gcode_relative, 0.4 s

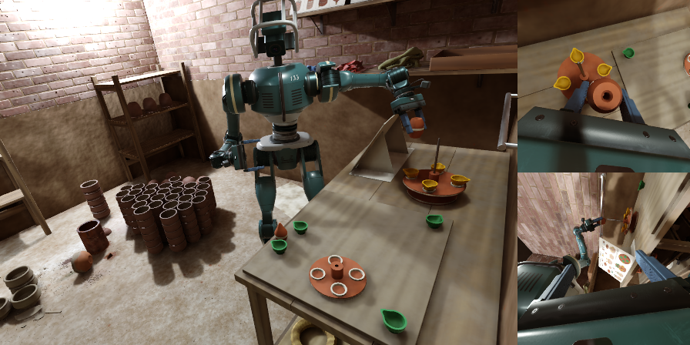R 234 -127 184, 19 98 11, 35 4 -93, 110. L 386 471 274, 50 17 -85, 35 -94 2, 53. Base. Camera 1415 -54 655, -90 -7 -43, -1 99 -13

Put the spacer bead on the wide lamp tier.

T2 G91 G1 X-16.1 Y48.3 Z19.6 A0.1 B-0.2 C4.7 S44.0
